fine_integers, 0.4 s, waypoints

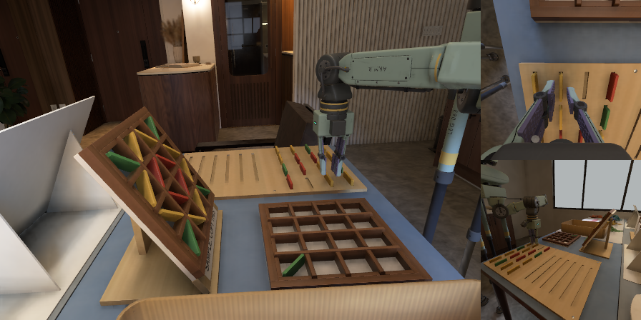R 573 -118 42, 0 0 -100, 95 -31 0, 21. Base. Camera 1001 452 354, -28 -88 -38, -94 33 -5
57338,-11834,4236,-25415,-18418,4,2119,0,0,0

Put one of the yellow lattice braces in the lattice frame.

57270,-11780,2376,-25416,-18410,13,17,50,-21,-1
